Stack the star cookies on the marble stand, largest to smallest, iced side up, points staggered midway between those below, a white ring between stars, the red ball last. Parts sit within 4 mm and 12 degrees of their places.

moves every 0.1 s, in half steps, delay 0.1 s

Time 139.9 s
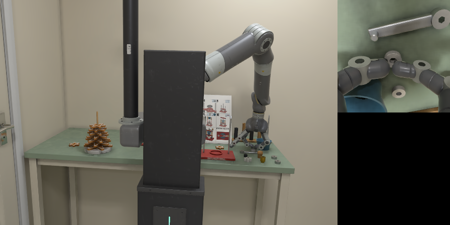C511 R617618618496599509407493535003t500483656i530612668m500509657r470608670e589480548

R476466504498490500500i500508493
Ri500505496m500501501r500507494
Rr500506495
R500500500
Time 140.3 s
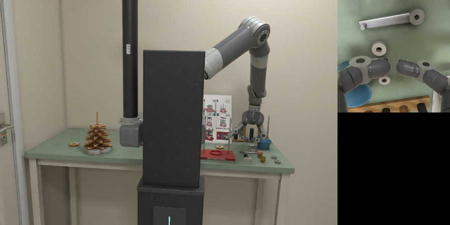C511 R612610619496600508405493529007t500483657i530620661m500514660r470616664e586474546

Ri500504496r500504497
R503502497t500493500m500508500r500505496
R515506492t500484500i500503497m500516500r500505496
R520514491500506500500i500504496r500504496
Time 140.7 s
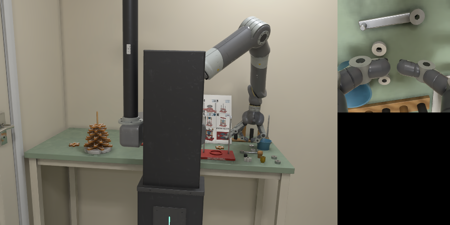C511 R612610619495600508405493529010t500482657i530622660m500516660r470620661e586475546

R519524495500520500500r500503497
R513530501502524500500
R509528504502516500500t500498501
R505522503500508500500
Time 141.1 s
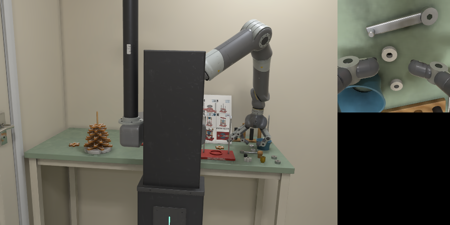C511 R616615618496600509409493540038t500468657i530622660m500530660r470624657e588478547

hold
hold
hold
hold
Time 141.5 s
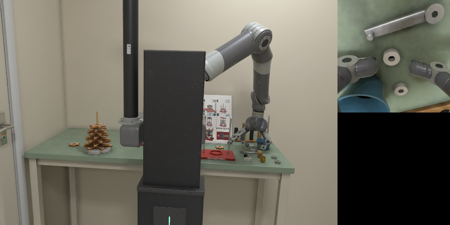C511 R617618619496600509410493543039t500467658i530622660m500530660r470624657e589479549

R500508500t500509500i500503497m500492500
R500516500t500514500m500488500
R500516500m500488500
R500512502t500509500m500495500
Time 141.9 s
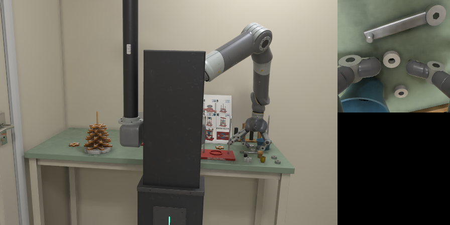C511 R617619618496600509410493543027t500474658i530621660m500524660r470624657e589480549

R500506500t500506499m500495499
Rt500495498m500497498r500499501
Rt500496498i500501499m500493497r500495505
Ri500497502m500494497r500493506
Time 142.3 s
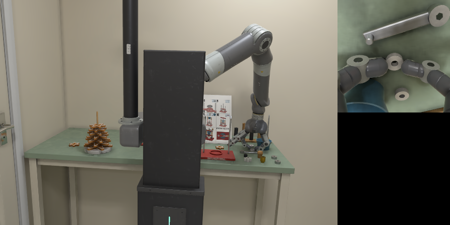C511 R617621619497600509410493543017t500479659i530621661m500519660r470624657e590481550

R500498500t500502499i500496503m500495499r500493506
R498486500i500497502r500493505
R494472501t500504499i500499501m500495499r500492506
R480452503500492500500t500505498i500499501m500494498r500492506
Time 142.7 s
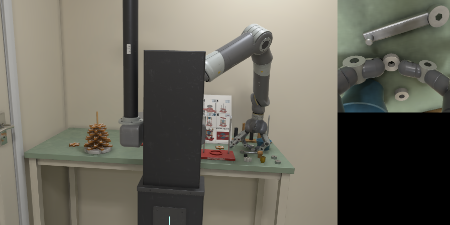C511 R617620619497600509410493543016t500476657i530612667m500516660r470616664e589481549

R462436503500482500500i500499501r500492505
R442430506500474500500i500498501m500493497r500493504
R428432508500468500500t500505498i500498501r500495503
R418438508500464500500i500498501r500494503
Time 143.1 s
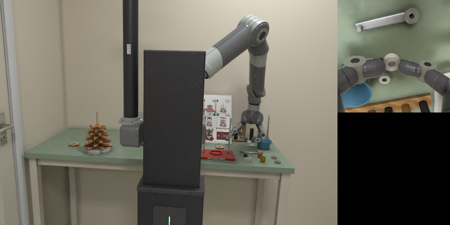C511 R609607619496599509405493532015t500477658i530610669m500516660r470606671e583471546

R413446507498464500500i500495503r500494503
R407452507499464502500
R403456508499464502500i500495503r500495502e468470489
R402462506500464502500
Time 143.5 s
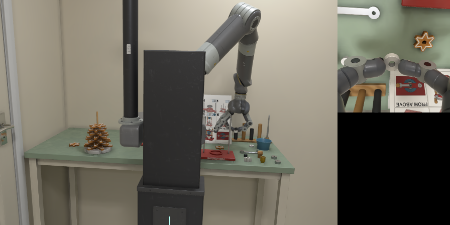C511 R589595621494600508400494505015t500477658i530605672m500516660r470600674e574461544

R402466504500464502500i500497501r500496502
R400472504498464500500
R398476505498462500500i500497501
R398478503499464502500i500496502
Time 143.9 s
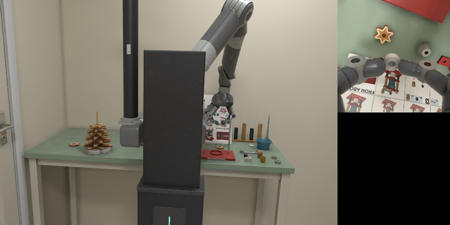C511 R567587622493600505403494477015t500477658i530601674m500516660r470595676e566454543

R397480501500464502500i500495502
R395484499500464502500
R394486497499464502500
R396486497499464502500
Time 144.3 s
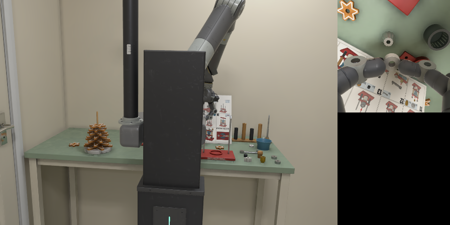C511 R544582622491600503413494451015t500477658i530596676m500516660r470595676e559450545

R398488497500464502500e486496518
R395490493500464500500e487498522
R395490493500464500500e484500527
R395490493499464502500e481500530
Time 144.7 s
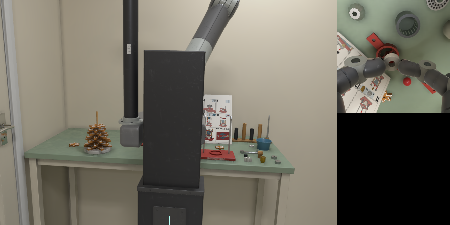C511 R521580621491600500430494428015t500477658i530595676m500516660r470595676e554448549

R397488491499464502500e481502532
R396488489500464502500
R396488487500464502500
R398486486500464500500
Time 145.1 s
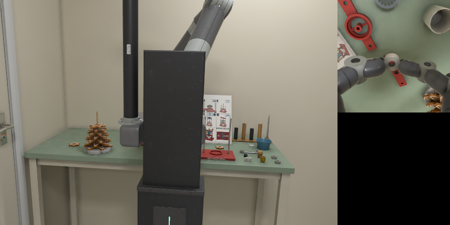C511 R498577619491600497453494412015t500477658i530595676m500516660r470595676e549448556

R398486486498464500500
R398486486499464502500
R398484486500466502500
R397482484500474502500
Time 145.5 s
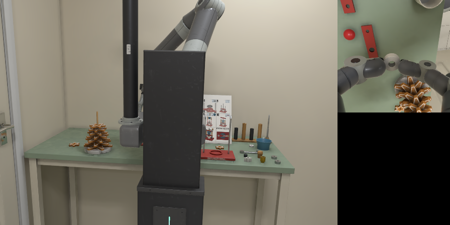C511 R475574616493600494480493402015t500477658i530595676m500516660r470595676e542450566

R397480482500482502500
R399480482500490500500
R399480484
R399480484
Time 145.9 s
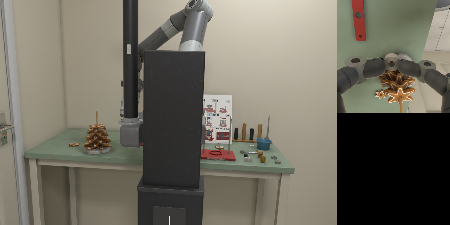C511 R452570612494600494494493400015t500477658i530595676m500516660r470595676e531451575

R399480484t500504499i500499500m500492496
R399484484
R402486485
R415492490
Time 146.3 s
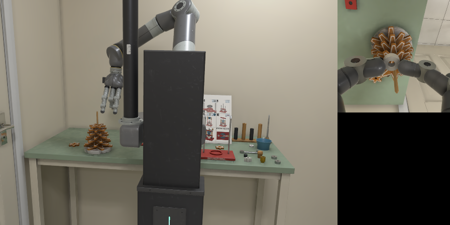C511 R429566608494600493494493400015t500477658i530594676m500515660r470595676e516454582

R430496493
R449500494
R464500497
R484500500
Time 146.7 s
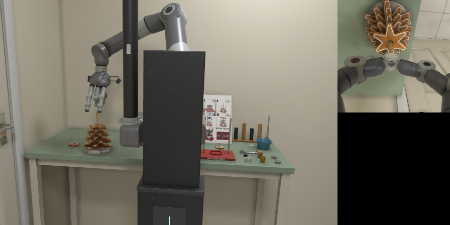C511 R413565606494600493494493400015t500477659i530594676m500515660r470595676e505458586

R496500501500500502500
hold
R500500500500500502500
hold
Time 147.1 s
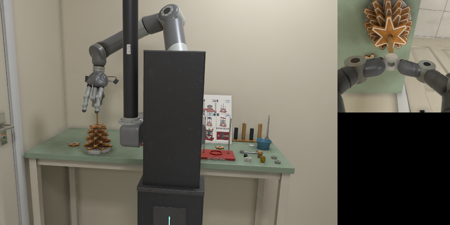C511 R411565606493600493494493400015t500477659i530594676m500515660r470595676e503458587

hold
R503506497502500500500
R503516497504500499500
R501520498
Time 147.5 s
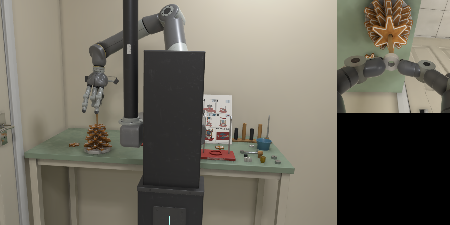C511 R411566606493600494494494400015t500477659i530594676m500515660r470595676e504458587

R500520498
R500520500
R500522500
R500536500
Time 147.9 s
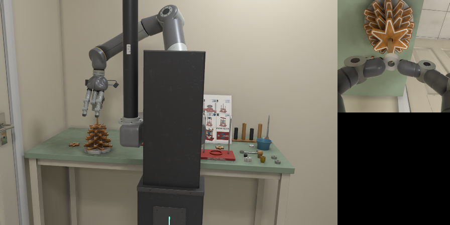C511 R411570606493600495494495400015t500477659i530594676m500515660r470595676e502459588

R502550500
R502556500t500506497m500493497
R500552500e489524523
R500538500e492518518
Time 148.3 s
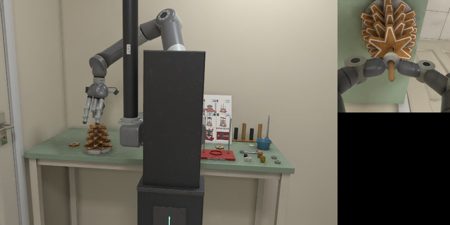C511 R411580606493600495494495400014t500477659i530594676m500514660r470595676e500463592

R500524500e495512512
R500512500
hold
hold
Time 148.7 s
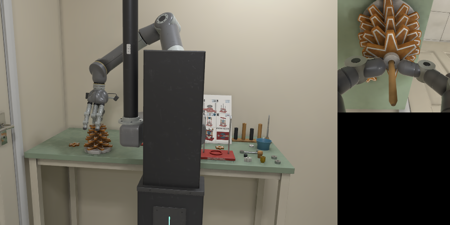C511 R411586606493600495494495400014t500478658i530594676m500515661r470595676e499466595

R502500500t500503498m500494497
R502498500t500501499m500498499
R508496500t500499500m500501500
R515494500t500498500m500503500
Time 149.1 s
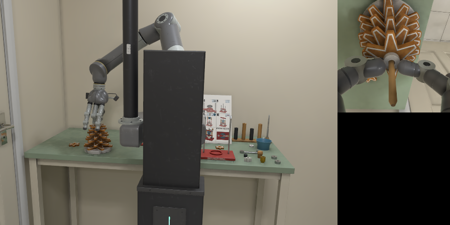C511 R411586606493600495494495400014t500477658i530594676m500515661r470595676e499466595

R524490504t500496500m500504500
R533486508t500491500i500511495m500511500r500511494
R541484517t500486502i500517491m500518500r500517491
R549486523500502500500t500485509i500521488m500523512r500520488
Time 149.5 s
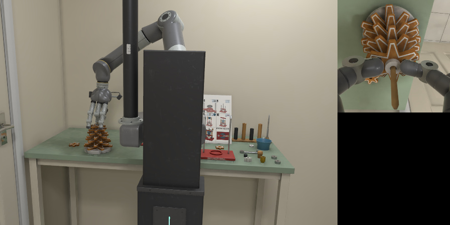C511 R416584607493600495494495400023t500473658i530597675m500520661r470597675e503463593

R553490532498510500500t500477517i500518488m500524517r500516489
R555494540496520501500t500483515i500513490r500512490
R555498546496524499500m500508506r500509493
R551498549496524499500t500497503i500504496
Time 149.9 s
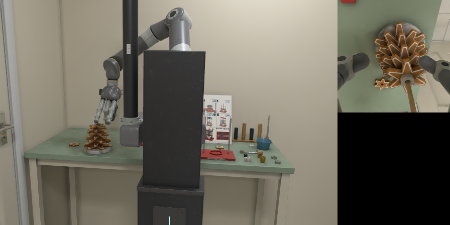C511 R427582614492600495487494401074t500451673i530620661m500549676r470619662e513461591

R548502552496524501500
R547506554497524503500t500501499
R545508555496524501500
R541512556496524501500i500501500
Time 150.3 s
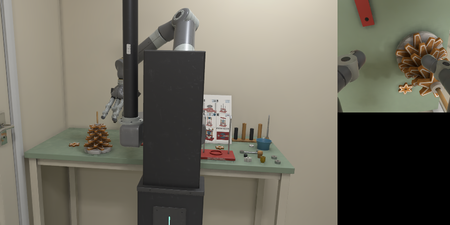C511 R438582625490599493468491406080t500447676i530624657m500551678r470624657e520462591

R535516559497524503500
R535520559499524502500
R535524557499522502500
R532526556499522502500e520532524
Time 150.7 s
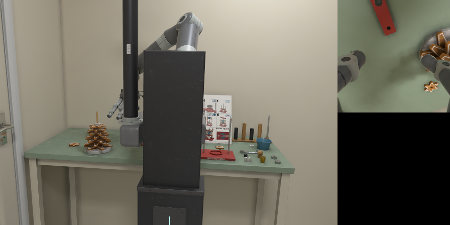C511 R447586638487599492452487413080t500447676i530625657m500551678r470624657e524466594

R532528556497524503500
R532530556497524503500
R532530554499524502500
R531532552499524502500
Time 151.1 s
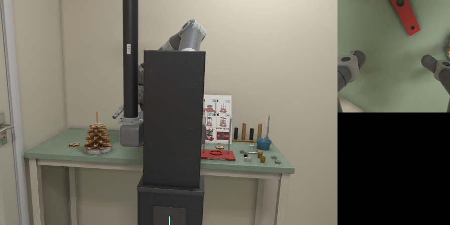C511 R454592651484598492437483424080t500447676i530625657m500551678r470624657e529473600

R533534550499524504500
R532534548499522504500
R529530542500520502500
R523528535500518502500
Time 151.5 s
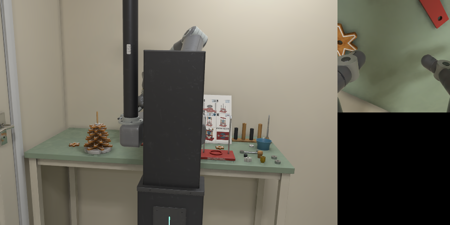C511 R461599662480598494425480437080t500447676i530625657m500551678r470624657e532481604

R519526528500512502500
R516522523500508502500
R510518514
R506514509
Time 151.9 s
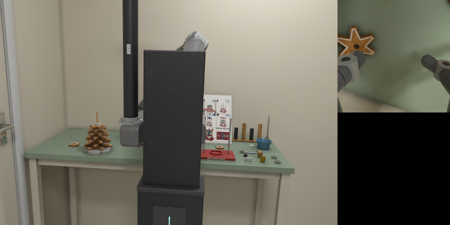C511 R465605669478597495419479445080t500447676i530625657m500551678r470624657e533486607

R503508503
hold
hold
R500512500
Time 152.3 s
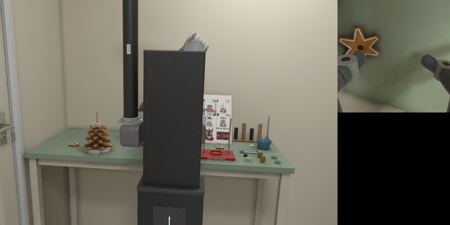C511 R466607670478597496419479445080t500447676i530625657m500551678r470624657e533487608

R500524500
R500528500
R498524499
R486514495
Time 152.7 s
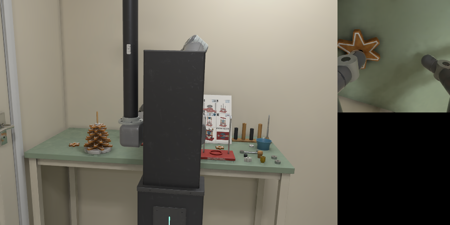C511 R466612670478597495419479445080t500447676i530625657m500551678r470624657e533490609

R475510492
R469508491
R467508490
R468508489t500502500
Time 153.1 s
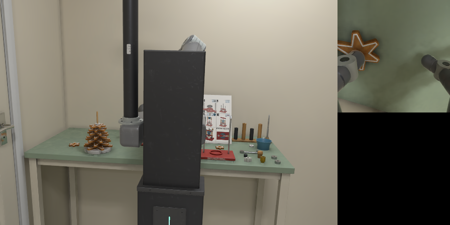C511 R463612669479598497419481445082t500446676i530625657m500551678r470624657e530489609

R470508489
R482502492t500503500
R491496496
R498484499t500503500
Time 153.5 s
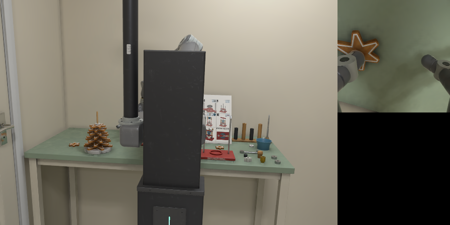C511 R457612668479598497419481445081t500446676i530625657m500551678r470624657e527489610

R500476500t500501500
R500476498t500499500
R500484498t500499500
hold
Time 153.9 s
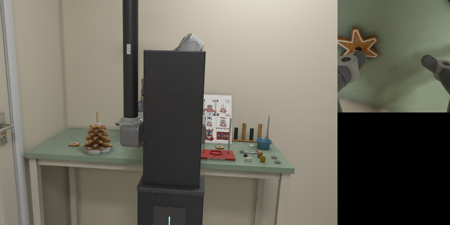C511 R457608667478597496419479445079t500448676i530625657m500551678r470624657e528487609

hold
hold
R504500501t500508494m500492494
R509500502t500512488m500488489
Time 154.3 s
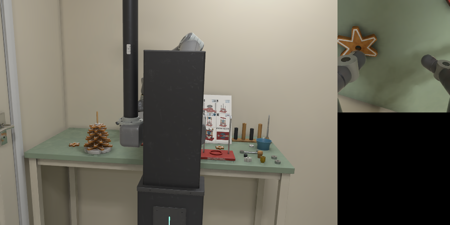C511 R457607667478597496419479445079t500448676i530625657m500550678r470624657e528487609

R511500501t500512485m500487484
R513502501t500512487m500488488
R516506500t500509492m500489493
R519508501m500492498
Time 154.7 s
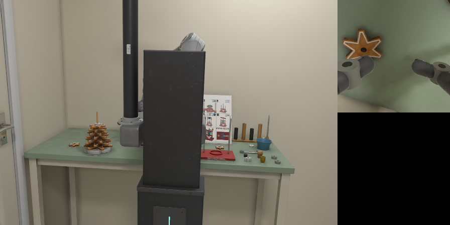C511 R459608668478597496419479445046t500464660i530625657m500533661r470624657e529487608

R521510501503500497500t500503499
R523514501507500494500t500502501
R523516501509500494500t500493505m500498499
R523518501511500493500t500503501m500499500
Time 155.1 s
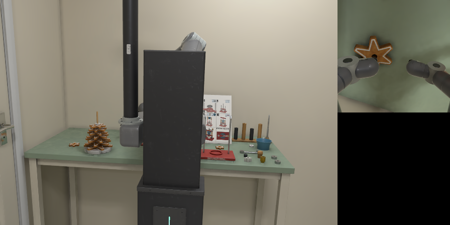C511 R464611668480598499419483444035t500469657i530625657m500527660r470624657e530486608

R521518501511500493500
R516516500509500494500
R515514500507500496500
R513514501
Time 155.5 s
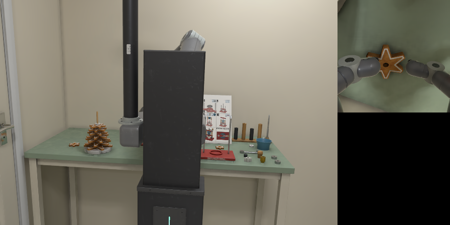C511 R469614668485599506418491443032t500471658i530625657m500526660r470624657e529484607

R511514501501500498500
R506512500
R502510500
R502508500
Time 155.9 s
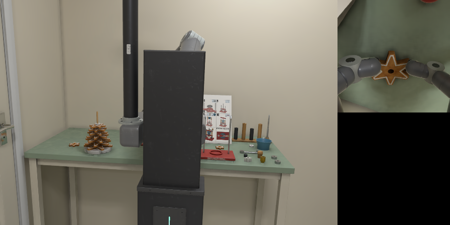C511 R470617669486599507418492443031t500471658i530625657m500526660r470624657e529484607

hold
hold
R502500500
hold
hold
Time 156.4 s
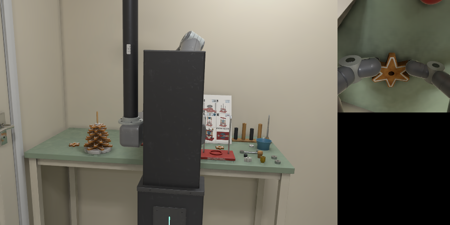C511 R471618669486599507418492443031t500471658i530625657m500526660r470624657e529485607

hold
R498508500t500504500m500495500e507510504
R498514500e506514507
R500516500t500504500m500495500e501510504
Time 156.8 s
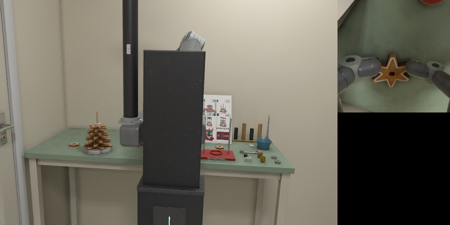C511 R471619669486599507418493443030t500472658i530625657m500525660r470624657e529486608

R500510500t500504500m500495500e499506502
R500506500m500495500e499502502
Rt500504500m500495500
Rt500504499m500495500
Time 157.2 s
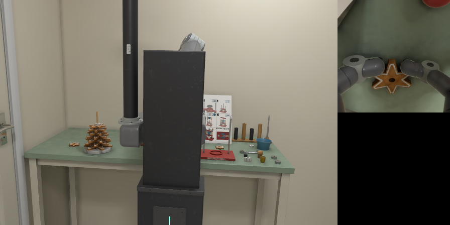C511 R471621669486599507418492443018t500476659i530625657m500518660r470624657e529487609

Rt500504499m500495500
Rt500504500m500495500
Rt500504500m500495500
Rt500504500m500495500
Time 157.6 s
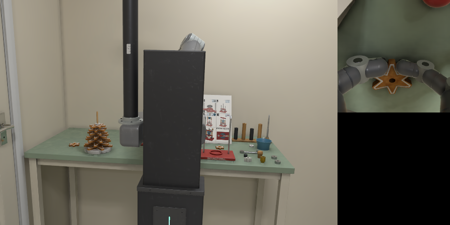C511 R471622669486599507418492443009t500480658i530625657m500512660r470624657e529487609

Rt500501499m500497498
Rt500505496i500496503m500491494r500497503
R500498500t500508494i500493506m500485490r500493506
R498486499t500509494i500493506m500484490r500492506
R493470496t500511494i500492506m500483490r500492506
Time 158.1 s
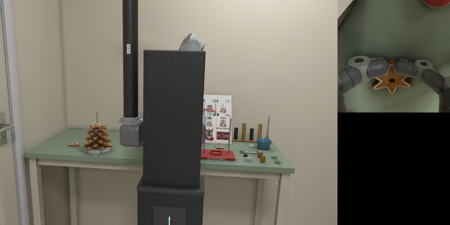C511 R471621669486599507418492443006t500481658i530621660m500511660r470621660e529487609

R482452486500510500500i500492506r500492506
R469442477500522500500i500492506r500492505
R457440467500530500500i500492505r500492505
R453444462500534500500i500492505r500492505
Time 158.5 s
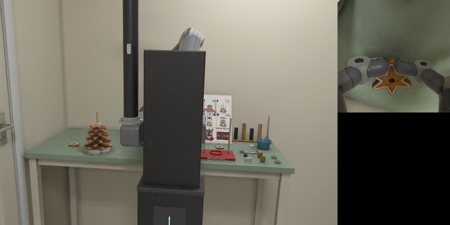C511 R467612666486599509414492450006t500481658i530612667m500511661r470611668e527479604

R451448459500536498500i500493504r500492505
R450452457500538498500i500493504r500492505
R450454457500538498500
R450452457500536498500
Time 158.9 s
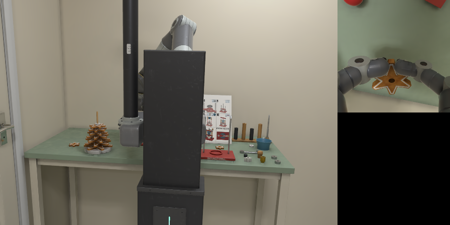C511 R456600657490599512403493476006t500481658i530603673m500511661r470601674e516467596

R452452454500536498500i500497501r500499500
R452454454500536500500
R451456452500536500500i500497501
R451454452500536498500i500497501r500498500
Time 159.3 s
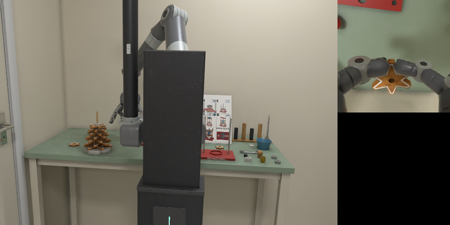C511 R445590647495599515400494505006t500481658i530598675m500511661r470598675e505457587

R451454452498536499500
R451456452498538499500r500497501
R453456452500536498500
R453456452500536498500
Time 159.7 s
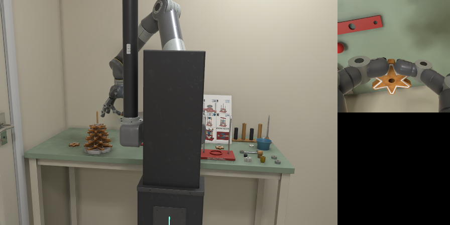C511 R435580637500599515406495533006t500481658i530595676m500511661r470596676e497452577

R453456450498536499500
R452460448498536500500
R452462448500536500500
R452466446500536498500
